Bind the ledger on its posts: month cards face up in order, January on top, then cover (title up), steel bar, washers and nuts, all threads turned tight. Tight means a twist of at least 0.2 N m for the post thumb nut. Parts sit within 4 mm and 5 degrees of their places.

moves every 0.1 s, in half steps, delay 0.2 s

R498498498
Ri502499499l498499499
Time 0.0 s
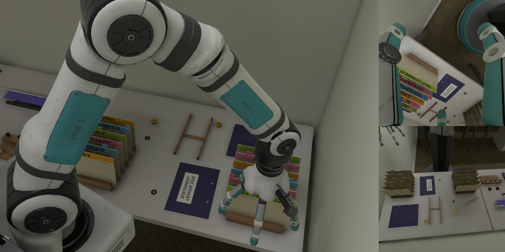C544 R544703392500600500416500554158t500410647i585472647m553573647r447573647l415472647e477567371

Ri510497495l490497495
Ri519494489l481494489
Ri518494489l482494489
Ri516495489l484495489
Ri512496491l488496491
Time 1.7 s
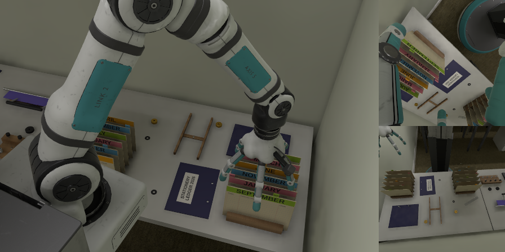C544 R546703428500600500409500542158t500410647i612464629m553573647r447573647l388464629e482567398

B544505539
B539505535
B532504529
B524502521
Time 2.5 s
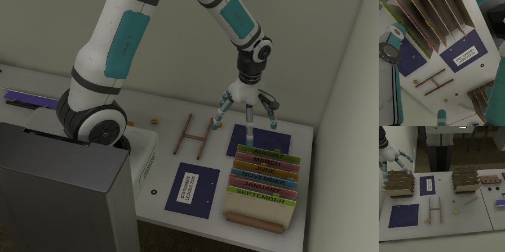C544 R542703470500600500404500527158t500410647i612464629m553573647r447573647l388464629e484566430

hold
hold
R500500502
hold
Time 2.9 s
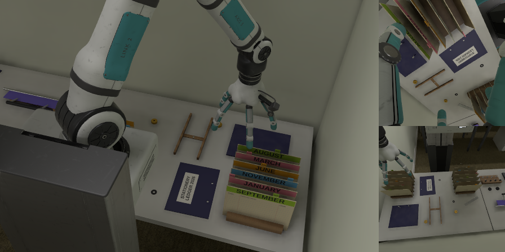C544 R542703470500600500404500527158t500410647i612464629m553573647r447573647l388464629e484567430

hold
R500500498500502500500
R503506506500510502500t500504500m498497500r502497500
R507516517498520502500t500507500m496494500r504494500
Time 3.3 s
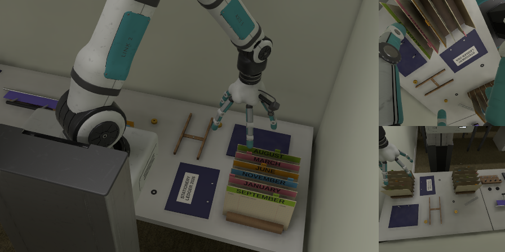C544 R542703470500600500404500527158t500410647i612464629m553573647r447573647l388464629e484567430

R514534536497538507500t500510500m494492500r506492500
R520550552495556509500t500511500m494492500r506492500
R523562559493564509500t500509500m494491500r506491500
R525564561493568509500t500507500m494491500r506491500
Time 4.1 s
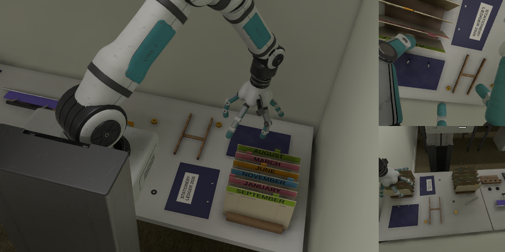C544 R550725492486599496454497589120t500429647i612464629m539554647r461554647l388464629e504590449

R524564563485568508500t500508500m493491500r507491500
R523564561485564506500t500508500m493491500r507491500
R519568548487556506500t500508500m493491500r507491500
R513572530489546506500t500508500m493490497r507490497
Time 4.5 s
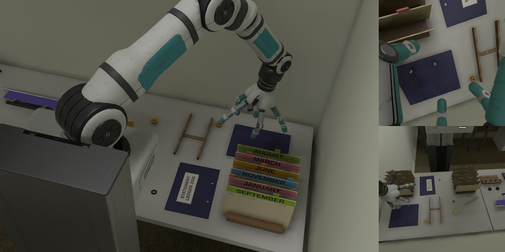C544 R556739506477597494503507600097t500438647i612464629m531543647r469543647l388464629e512611459

R505568505494528503500t500509500m493490493r507490493
R498558486t500510499m493490489r507490489
R495538483502502498500t500510499m494491488r506491488
R496522488t500511496m494492492r506492492
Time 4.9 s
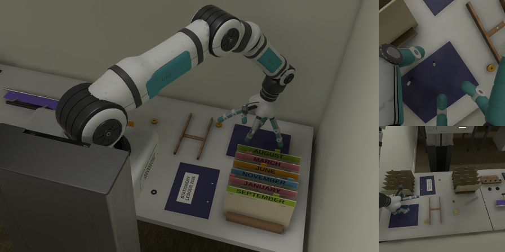C544 R557755508472596494525513596069t500449647i612464629m522531641r478531641l388464629e516627462

R497510494t500511492m494492496r506492496
Rt500511490m494491499r506491499
Rt500510490m493491500r507491500
Rt500510494m497496500r503496500
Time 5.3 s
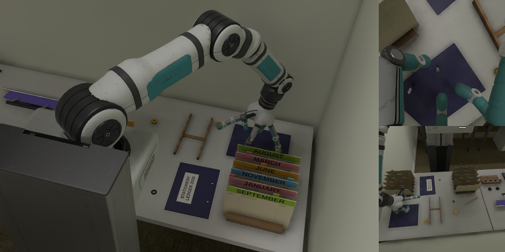C544 R557758507473596494525513596044t500463639i612464629m515521633r485521633l388464629e516629462

Rt500509497m497496500r503496500
Rt500508499m498497500r502497500
R498496498t500506499
R495496497t500506499
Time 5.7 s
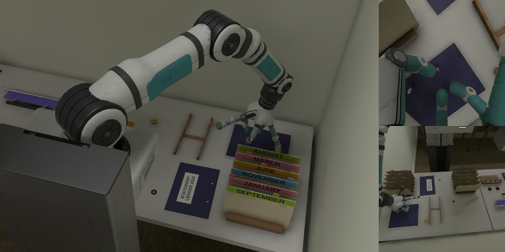C544 R557758507473596494525513596027t500474633i612464629m511515633r489515633l388464629e516628462

Rt500506499
Rt500505500
Rt500501499m499498498r501498498
Rt500501500m500500499r500500499
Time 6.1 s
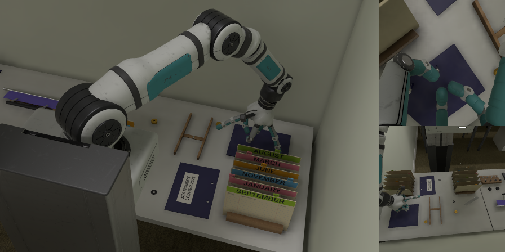C544 R556758507473596494525513596019t500482632i612464629m510514633r490514633l388464629e516628462

R498502498
R498516498e500522500
R500530498e500538500
R498538498e500542500
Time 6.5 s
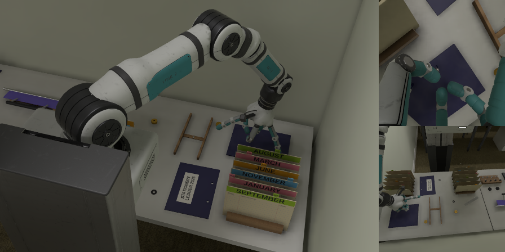C544 R557759507473596494525513596018t500482632i612464629m510514632r490514632l388464629e516630462

R500530500e500534500
R498516498
R498504498
hold
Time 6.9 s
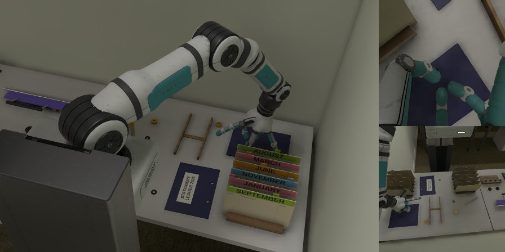C544 R556766507473596494525513596019t500483632i612464629m510514632r490514632l388464629e516636462

hold
hold
R499504496496498503500
R499512494495498505500
R499516496496500503500
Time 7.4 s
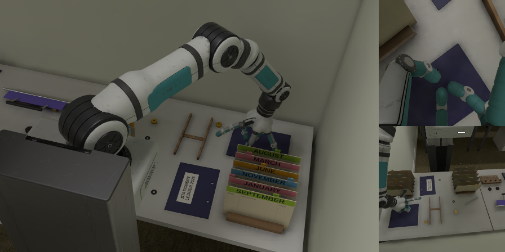C544 R557767507473596494525513596019t500483632i612464629m510514632r490514632l388464629e516638462

R500518498
R500526498
R498536498
R498530498
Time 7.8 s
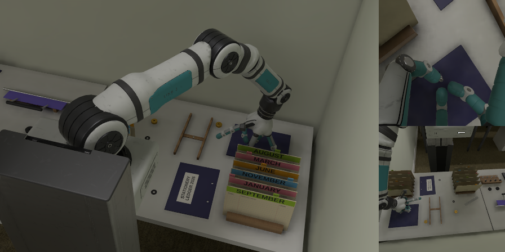C544 R557771506471595491524516596019t500483632i612464629m510514632r490514632l388464629e517644463

R498520498t500501500m499499500r501499500
R500508498t500504500m497496500r503496500
R498502498
Rt500504500m497496500r503496500
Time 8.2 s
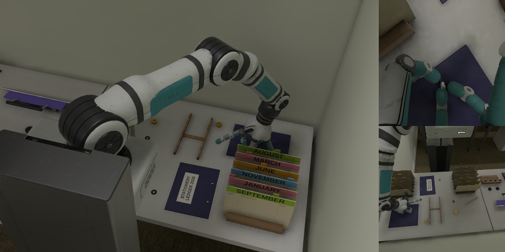C544 R557777506471595491524516596018t500483632i612464629m510513632r490513632l388464629e517648463

Rt500504500m497496500r503496500
Rt500504500m497496500r503496500
Rt500504500m497496500r503496500
Rt500505501m496495501r504496501
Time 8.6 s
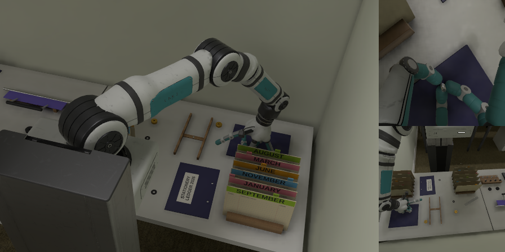C544 R557777506471595491524516596007t500488632i612464629m507509633r493509633l388464629e517648463

Rt500500499m498499499r503498500
Rt500507493i499500501m495494492r505494493l501500501
Rt500515485i497501503m490488484r509488485l503501503
Rt500519481i495501504m487484479r512484480l505501504
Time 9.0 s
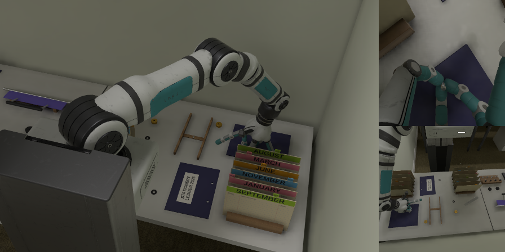C544 R557777506471595491524516596003t500490633i612464629m506507635r494506635l388464629e517648463

Ri494502505m488485482r512485482l506502505
Rt500518483i494502505m487484482r512484482l506502505
R498496498500498500500i494502505l506502505
R498496498500490500500i494502504l506502504
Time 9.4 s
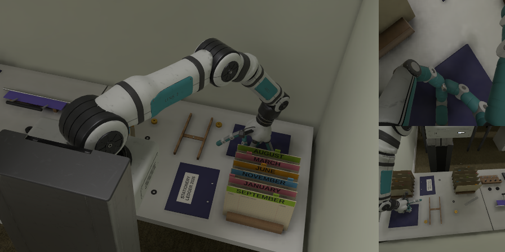C544 R557777506471595492524516596001t500492631i607465633m506506633r495506632l393465633e517648463

R498496498500482500500i494502504r511485483l506502504
R498496500502476498500i494502504l506502504
R500496502505474495500i494502504l506503504
R504496501510468497500i494502504
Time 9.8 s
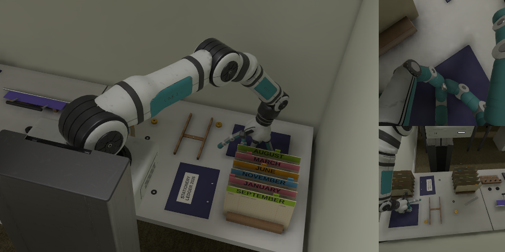C544 R557777506472596489515515598000t500492632i601467638m506506633r495506632l399465638e517648464

R509496503510458497500i494502503r512485483l505508504
R513496504510452497500i494502503m487484481
R515498506512452498500i494502503
R517498507514456500500
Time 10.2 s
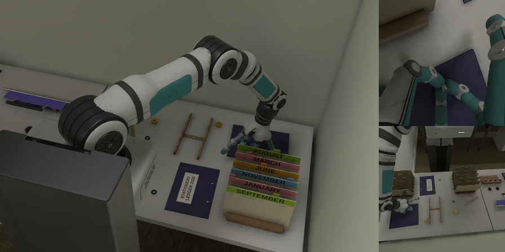C544 R558777506478597489493510599000t500493632i594470643m505507633r494506633l406454638e516646464

R518498509514458500500
R516498510512460502500
R514498510513460504500m488482479l498520505
R513498508513460506500
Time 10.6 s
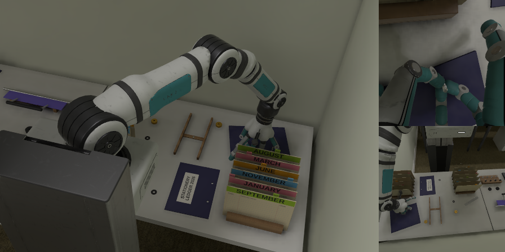C544 R562777507483598491468503595000t500493632i589471645m505508634r494506633l409450638e516646464

R511500506513460506500
R511500508509458507500m488481479r513485483l499522506
R509500509505456505500
R507500509503456506500
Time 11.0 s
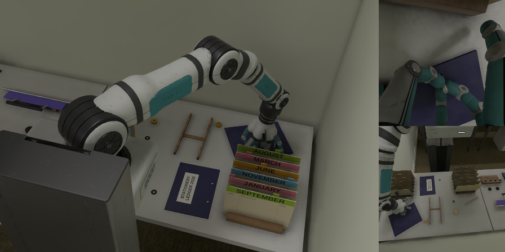C544 R565777508484599494449497586000t500493632i589471645m505509634r494506633l410449639e517647463

R507500509503456508500t500516483m488480478l500522506
R507500509503454508500
R503500508501454506500
R499500506499456506500
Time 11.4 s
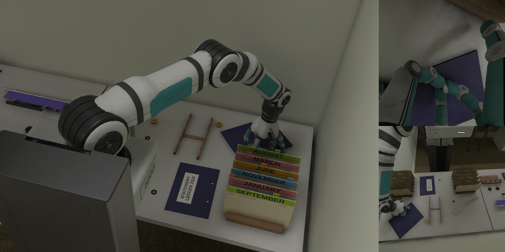C544 R568777509486599491430496572000t500493631i589471645m505509634r495506633l411448639e517651464

R499500504499456508500
R496500503501456508500
R494500503501454506500
R492500501499454506500t500516484m489479477r513486483
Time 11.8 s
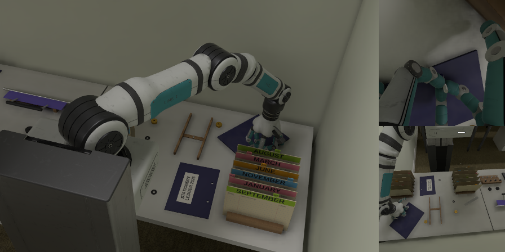C544 R570777510488599488415496553000t500493631i589471645m505509634r495506633l412449639e516653465

R491500497497456507500
R489500494497464507500
R487500494499476506500
R487500494499500506500
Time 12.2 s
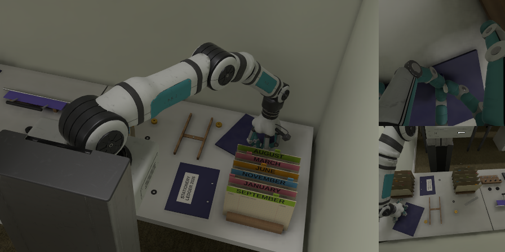C544 R570777510492599485405497531000t500493632i589471645m505509634r495505633l411450640e515652465

R489500494497520507500t500512488m491483483r511490487l501513504
R489502494497516507500t500505496m496494495r504496496l502501501
Rt500499500m499500500r499500500l503495500
Rm500501500r499501500
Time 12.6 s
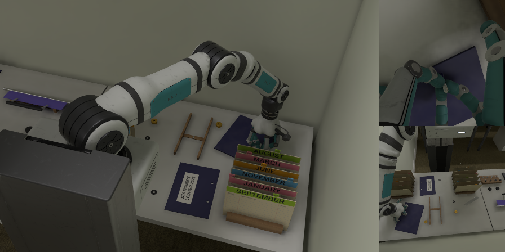C544 R570777510490599487408496538000t500493632i589471645m505508634r495505633l408459641e516652465

Rt500499500r499502500l501494498
Rm501501499r499502500
Rt500497499m502503499r498504500
R498498498t500493500i508497496m504505499r496506500l492503498
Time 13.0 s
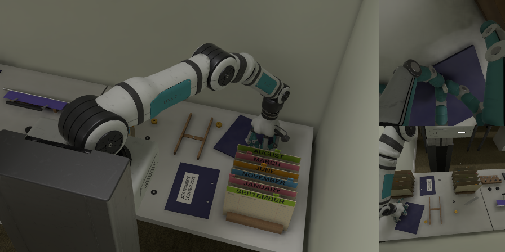C544 R569777510488598485408494538003t500491632i589471645m506510635r494506633l411452640e516654465

Rt500490500i513496492m505505499r496507500l487508496
Rt500494501i513496492m503503499r497505500l485507494
Rt500498501i513496491m501501500l491509497
Ri509497494l488507494
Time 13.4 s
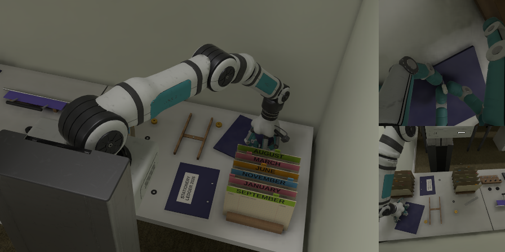C544 R569777510488598485408494538017t500483632i597468641m510514633r491512633l403455638e516654465

R498494500i507498495m500499500l488507494
R496486503i506498496l487506493
R496474501i505498496l489505492
R498460498l495502496
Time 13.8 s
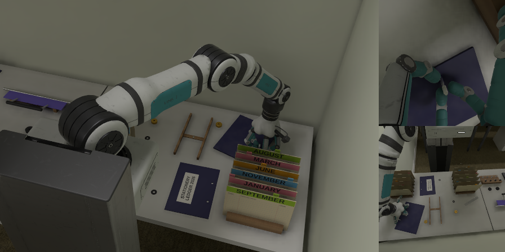C544 R569777509488598485408494539019t500483633i608465633m510514633r490514633l391461632e516653465

R500448500l499500499
R502450512
R506462523l500498499
R503478518
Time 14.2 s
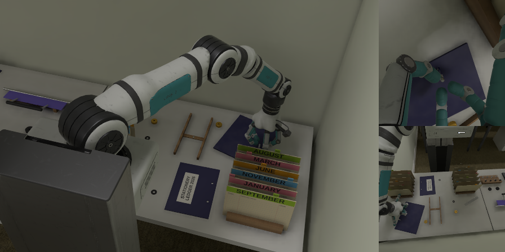C544 R569768510488598485408494538018t500483633i613463629m510514633r490514633l387465629e515645465

hold
Rl497499497
R500498498
hold
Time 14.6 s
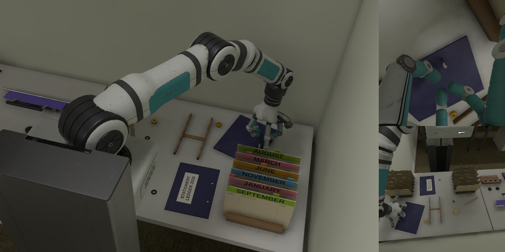C544 R570764513488598485408494538018t500483633i613463629m510514633r490514633l390464632e515645465

Rl497499497
hold
Rt500491507m505507507r495507507
Rt500472515m518525516r482525516
Rt500444516m530541516r470541516
Rt500440507m536550507r464550507
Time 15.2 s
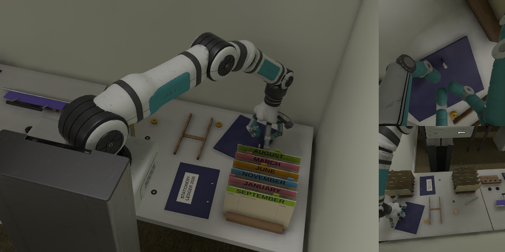C544 R570765513488598485408494538027t500478637i613463629m512517637r487517636l388464630e515646465

Rm527537499r473537499
Rt500477496m516522496r484522496
Rr494509497
Rt500496499
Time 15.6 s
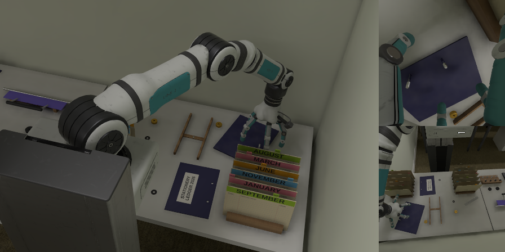C544 R570765513488598485408494538151t500416648i613463629m549567649r451567648l388464630e515646465

hold
R494492499t500511500m498498500r502498500l499500499
R486482498500502498500t500513500m496495500r504494500
R467466499502506498500t500512500m495493500r506492500
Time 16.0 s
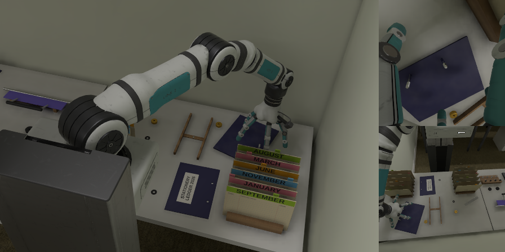C544 R570764513488598485408494538158t500410647i613463629m553572647r447572647l388464630e515645465

R445448500503510495500t500508499m494492499r506491499
R432434502503514493500t500506499m494492499r506492499
R426428503503516493500t500504500m494492500r506492500
R423428502503516495500t500504500m494492500r506491500
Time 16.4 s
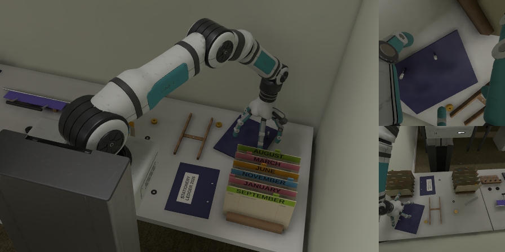C544 R561756514490599488410496543137t500426647i613463629m546563647r454562647l389464631e510627466

R423428502503514495500t500505500m494491500r507491500
R423428502501514494500t500506500m494491500r507490500
R421428502501516494500t500507500m494491500r507491500
R419432502503516495500t500507500m493491500r507490500
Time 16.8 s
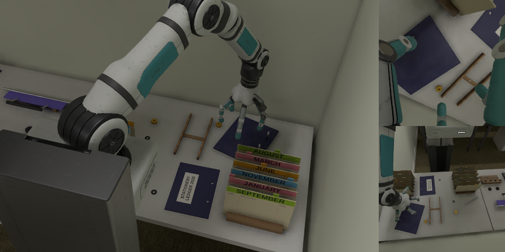C544 R545740515494599491415499553117t500431646i613463629m539553647r462552646l389464631e498606463

R417436500503516493500t500508500m493491500r507490500
R415442499503518493500t500508500m493491500r507490500
R411446499505520493500t500508500m493490500r507491500
R407454500505522491500t500508500m493490500r507491500
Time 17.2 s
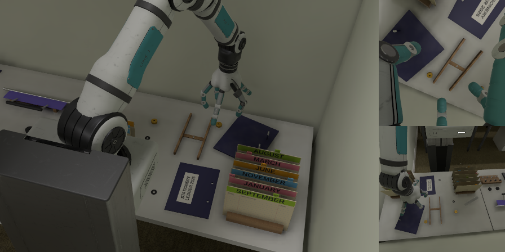C544 R527726515499600494423503564093t500440647i613463629m531543647r470541646l389464631e485590458

R405462498505524491500t500509500m493490500r507491500
R400470497505524491500t500511500m493490500r507491500
R400476497505526491500t500511500m493490500r507491500
R398486497506528489500t500512500m493490500r507490500
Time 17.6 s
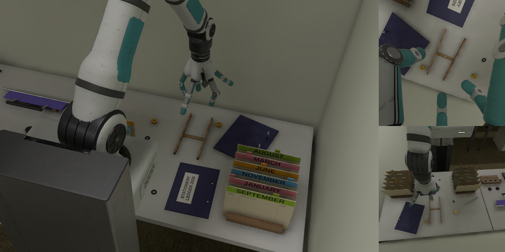C544 R506717516505600498435505576068t500451647i613463629m523532647r478531647l389464631e470580452

R398494495506528489500t500511500m493490500r507490500
R396500496506528489500t500511500m493490499r507490500
R398506495506528489500t500511500m496495499r503495500
R398512493507528491500t500511500m496495500r503495500
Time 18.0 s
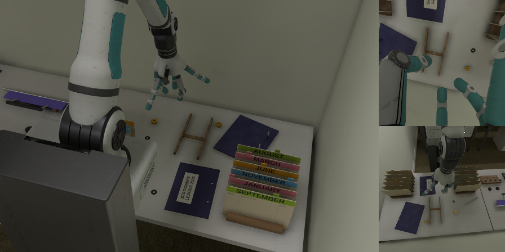C544 R484714515514599500453506588041t500465647i613463629m515521647r486520647l389464631e458576449

R400516493507530491500t500512500m497496500r502497500
R400520493506530489500t500507500m499499500r501499500
R400520493506530489500t500508496i499501501m494492496r506492496l499500499
R400518493506530489500t500501500i500500499m499499500r501499500l498499498
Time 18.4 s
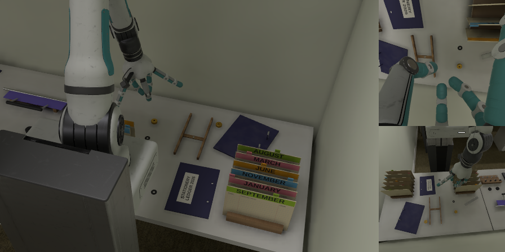C544 R461718515523597501474505596022t500479647i613463629m511515647r489514647l389464631e447577452

R402518493506530489500t500502500i501500499m500499500r501500500
R400518493506530489500t500509496i498501502m496494496r505494496l500500499
R400520493506530489500t500500501i501500499m501501501r499501501l499500498
R400520493506528489500t500499500m500501500r499500500
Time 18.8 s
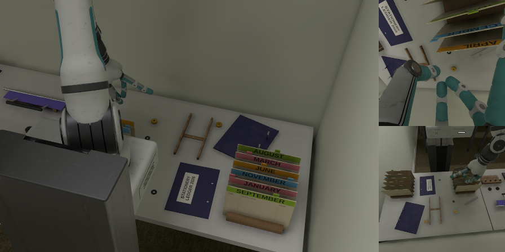C544 R439722514533594499496502600016t500483646i612463629m509512646r492512646l388464630e433582456

R402520493506528489500t500505497i498501502m496496497r503496497l499500499
R418530494507524491500t500499501i501499499m501502501r499503501l496499496
R447550496503516495500l496499496
R475554498502508500500l494498494
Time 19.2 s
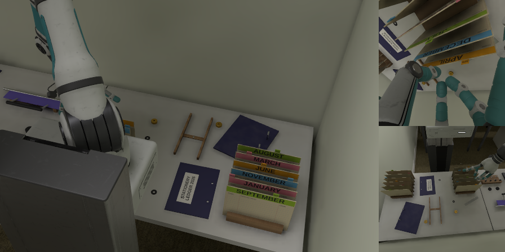C544 R417727513541591496518496598008t500488643i612464630m507509644r493509644l392465633e419590461

R493542497i501500499
R502522498
Rr499500500l496498496
R502500498
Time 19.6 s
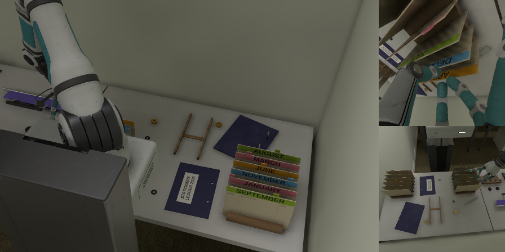C544 R412737513542590495523495597016t500484646i613463629m509512646r491513646l390465632e415597465

hold
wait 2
R504496497
R506496497
hold
